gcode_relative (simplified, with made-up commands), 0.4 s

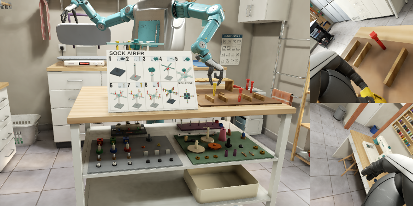R 389 -551 1311, 0 0 -100, 100 0 0, 96, tips 15 -12 123, 21 106 124, 4 106 125. L 306 628 967, 0 0 -100, 42 -91 0, 7, tips 15 -30 124, 16 -60 125, 6 -44 67. Base. Camera 1560 1115 1208, -78 -56 -27, -59 81 2

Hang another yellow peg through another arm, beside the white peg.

T2 G91 G1 X7.0 Y-13.5 Z49.1 A-0.5 B-0.1 C-5.3 S0.0
T2 M100 (thumb) 1.2 -1.2 -0.5
T2 M100 (middle) 0.1 -0.1 -2.3
